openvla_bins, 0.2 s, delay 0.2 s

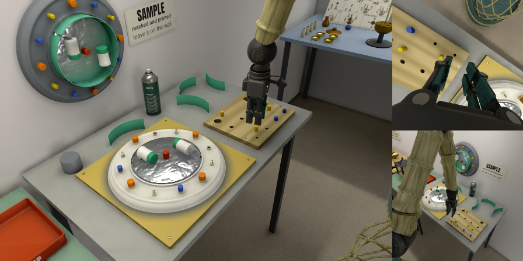R 202 -50 1060, 3 81 58, -42 54 -73, 34. Base. Camera 691, -3 -81 -59

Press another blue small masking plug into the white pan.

152 118 154 128 134 133 76 128 128 128
